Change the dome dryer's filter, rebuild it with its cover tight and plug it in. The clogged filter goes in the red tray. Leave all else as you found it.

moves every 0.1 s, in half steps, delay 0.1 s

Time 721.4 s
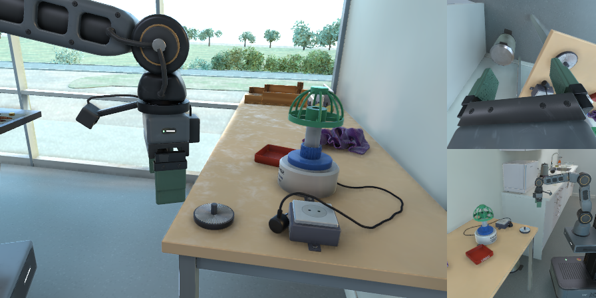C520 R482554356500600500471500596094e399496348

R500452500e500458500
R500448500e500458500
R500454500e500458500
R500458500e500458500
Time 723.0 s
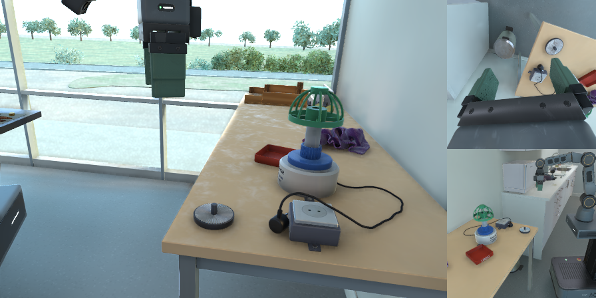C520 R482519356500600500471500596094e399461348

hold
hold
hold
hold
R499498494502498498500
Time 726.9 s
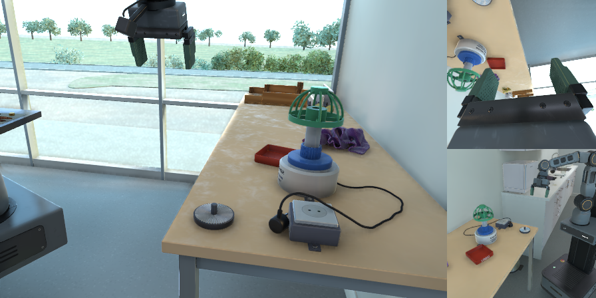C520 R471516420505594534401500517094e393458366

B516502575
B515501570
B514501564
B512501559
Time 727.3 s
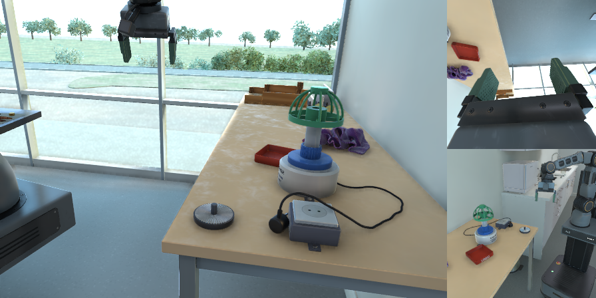C520 R456516445497594534400500493094e393458376

B511501553
R502500500 B509501546
B508501538
B506501529
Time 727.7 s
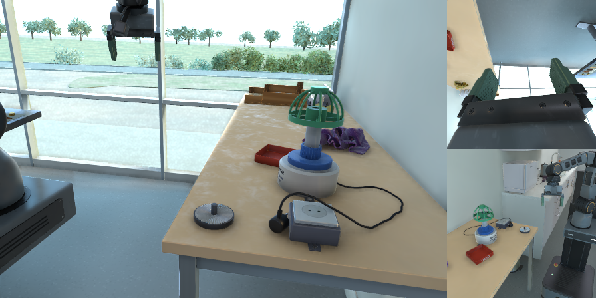C520 R446516457493594533402500480094e392458379

B504501519
B502501510
R502498498 B503501502
B509501494
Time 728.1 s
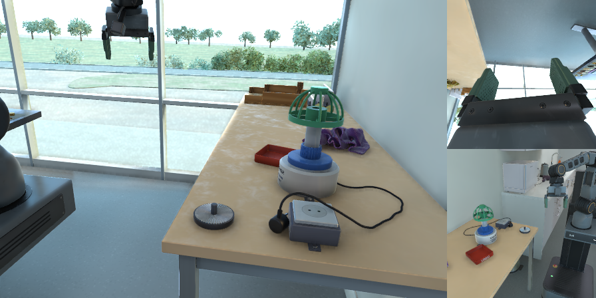C520 R442516461491594533403500475094e392458382

B519501485
B530500474
B539499463
R502502502 B548498457
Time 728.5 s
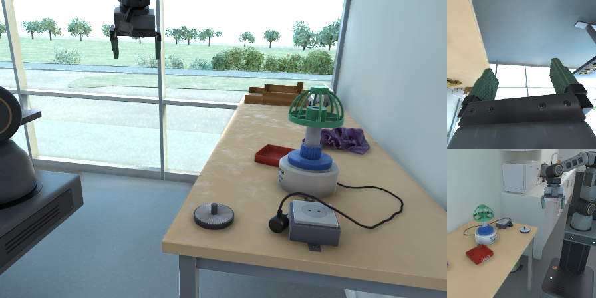C520 R449515470493594534402500480094e394458393

B555498453
R502502502 B561497450
B566496445
R502500500 B569496444
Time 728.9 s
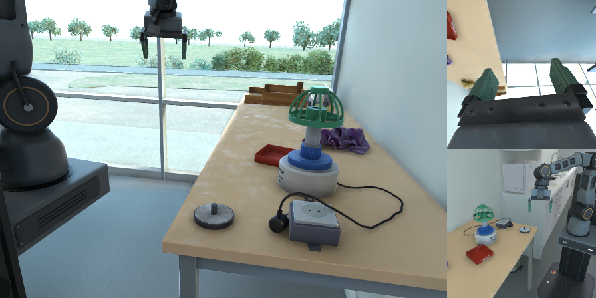C520 R467516485498594534400500493094e403458417

B570496445
B570495446
B568495447
B565496453
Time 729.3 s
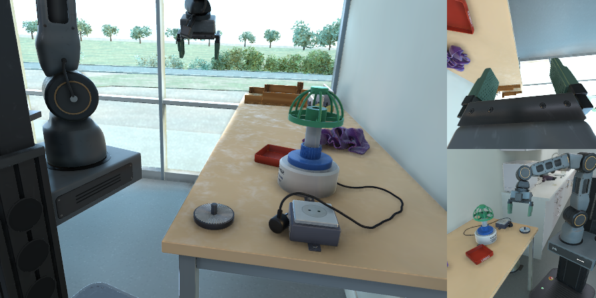C520 R491516500503594534400500509094e416458443

B560497459
B553497463
B545497467
B536498475
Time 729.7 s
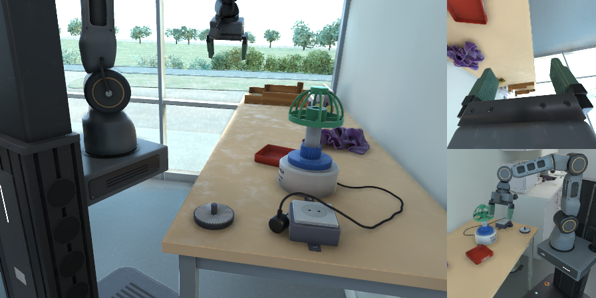C520 R511516510507594533402500521094e430458461

R498500500 B526498484
B515499492
hold
R498498498
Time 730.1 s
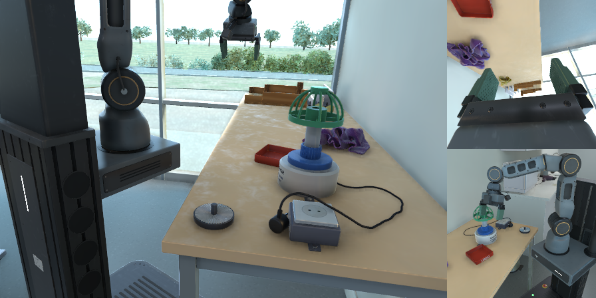C520 R517516513508594533403500524094e434458467

hold
hold
hold
hold
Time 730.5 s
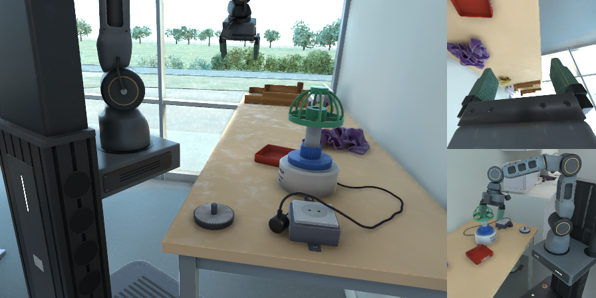C520 R516516513508594533403500524094e434458467

R507496491498504500470 B500500500
R516494478496510502500
R532496458494518505500
R548500439493526507500
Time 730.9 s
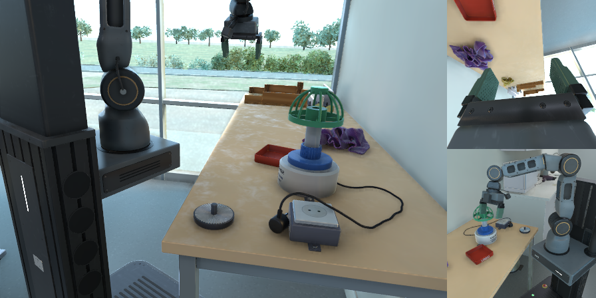C520 R520515508509595530405499531085e436458467

R559504426491532509500
R564506417491534509500
R566508417491536507500
R566508415489536507500
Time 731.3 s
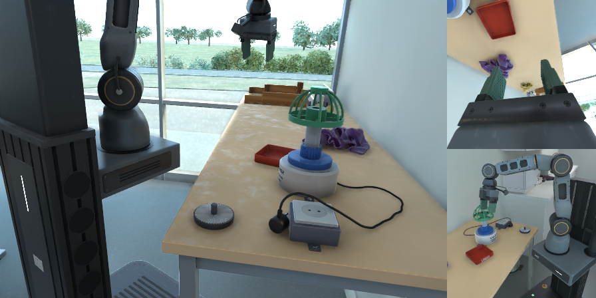C520 R531516494509597524413495550064e443459469

R564510417489536509500
R564510415489536509500
R564510415489536507500
R564508417489536507500
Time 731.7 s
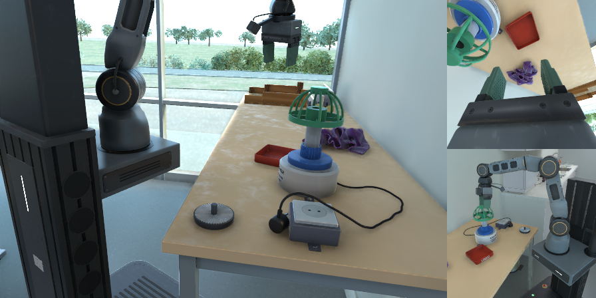C520 R546518474507599513432495573064e459462467

R564508417489536509500
R564510417489534509500
R558514424489532507500
R551514432491530507500
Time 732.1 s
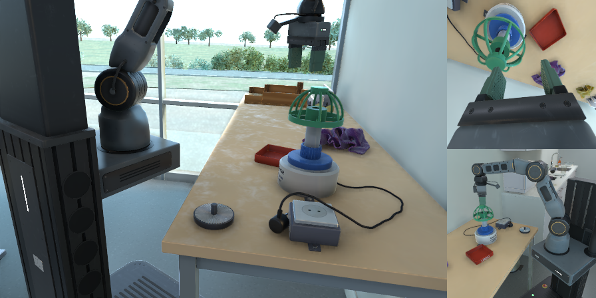C520 R559520457502600504453498588064e474469463

R537514452492522505500
R523512471496514502500
R509506489
hold
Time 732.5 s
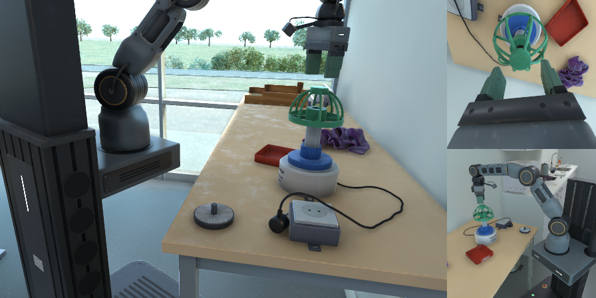C520 R565522450500600501464499593064e481474461

R500500500
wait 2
R500506500
R498516500498500500500
R496528500
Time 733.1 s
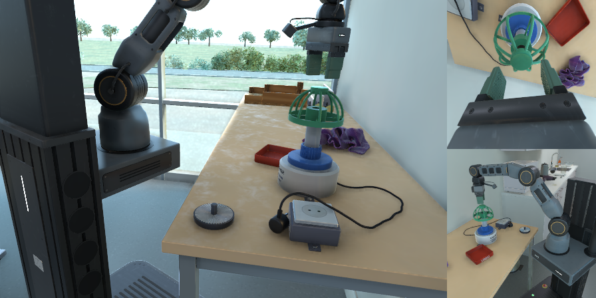C520 R565522450500600501463499593064e481474460

R496536500500500500460
R498530500500500500460
R500522500500500500460
hold
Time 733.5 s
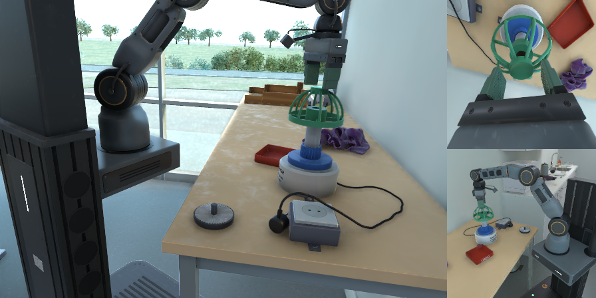C520 R565529450500600500464500593064e481474461

R500504500500500500460
R500500500500500500460
R500500500500500500460
R500500500500500500490
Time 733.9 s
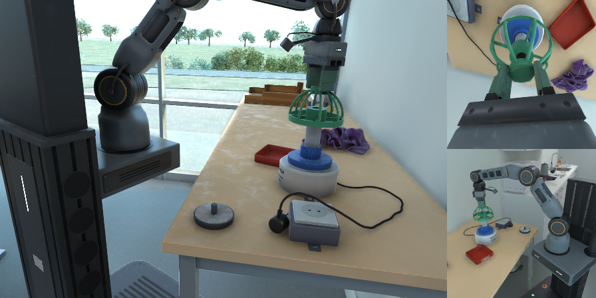C520 R565530450500600500464500593041e481474461

R500500500500500500490
R500500500500500500490
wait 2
R500490500
R500478500
R500462500
R498452500
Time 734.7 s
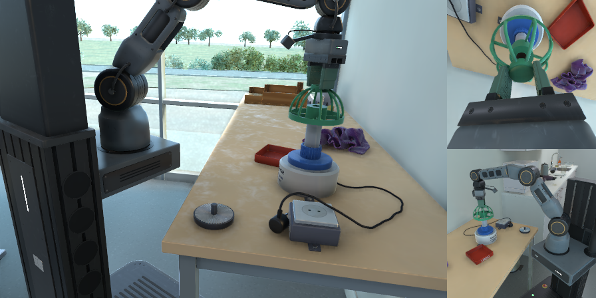C520 R565527450499600500463500593041e481474461

R500444500
R500436500
R500446500
R500468500
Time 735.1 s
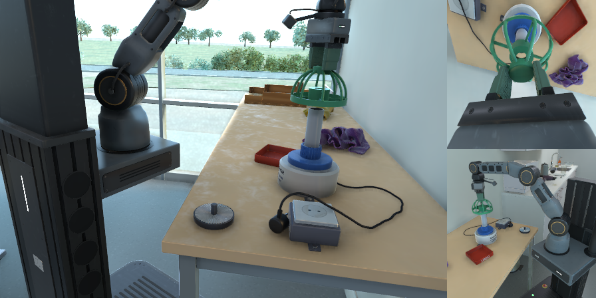C520 R565516450500600500463500593041e481474461

R500490500
hold
hold
hold
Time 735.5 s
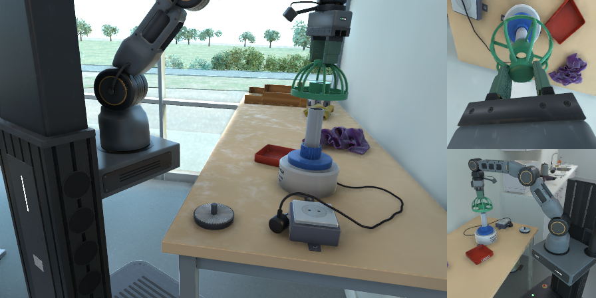C520 R565514450500600500463500593041e482474460

R492494505500504500500
R481488510500510500500
R458494520500518498500
R437508529500524500500
R421522536500530500500
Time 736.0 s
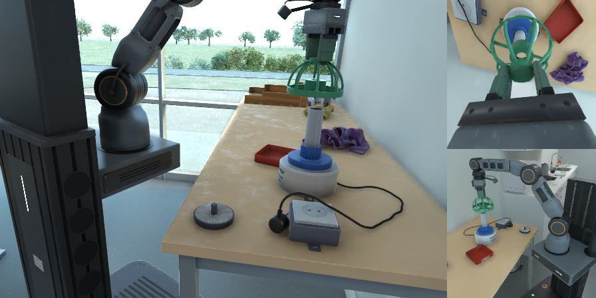C520 R560513452500600500470500595041e477471462

R414532539500534500500
R412538541500536500500
R412540541500536502500
R416546541502536502500
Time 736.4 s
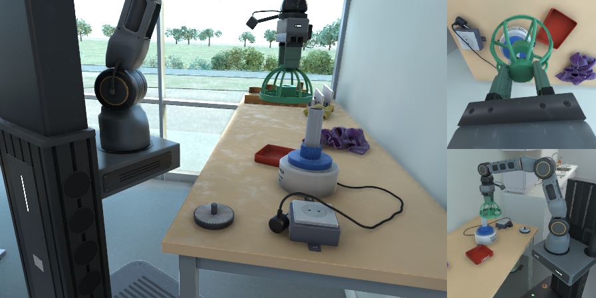C520 R543519460501600499494501600041e459462465

R421554536502536500500
R431566531500536500500
R442578526500536502500
R456588521500536502500
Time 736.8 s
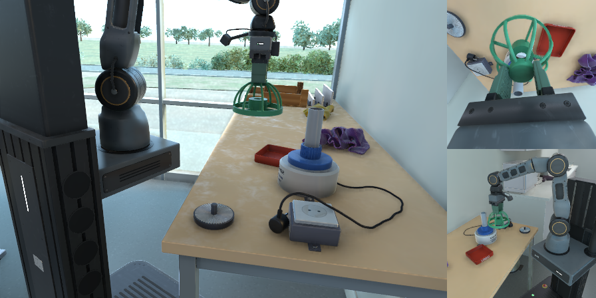C520 R525533468501600500524500597041e443459467

R466594518500536500500
R473598513500536500500
R481600508502536500500
R488600505502534500500
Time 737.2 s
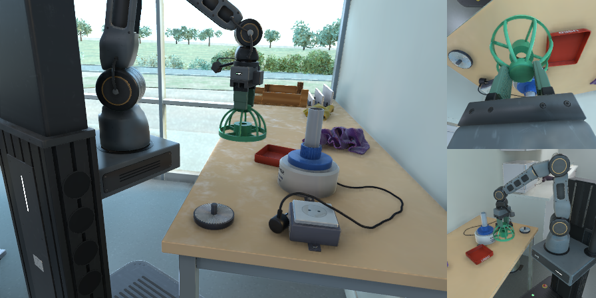C520 R518551471500600499546501589041e445459467

R492596505500532500500
R494580503500526500500
R496562500500520500500
R498540500
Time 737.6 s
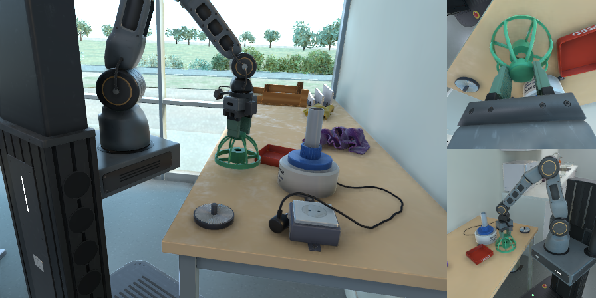C520 R516572472500600500566500575041e459462468

R498526500
R498512500
hold
R500500500500500500500
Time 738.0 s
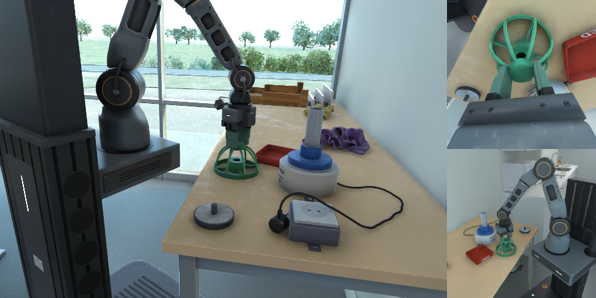C520 R516577472500600500568500573041e461463469

hold
R500502500500500500514
hold
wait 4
R500496500500500500509
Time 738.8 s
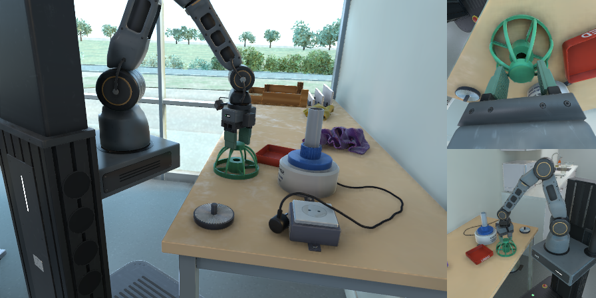C520 R516577472500600500568500573055e461463469

R502486500500502500500
R506472499500504500500
R515450492500514500500
R531430485500524500500
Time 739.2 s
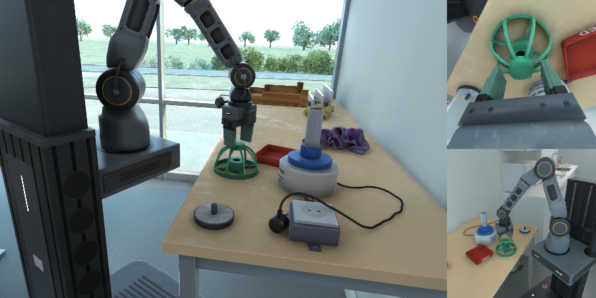C520 R516574472500600500569500572064e459462468

R550424477500532500500
R565426469500536500500
R577430464500536500500
R578436462500536500500
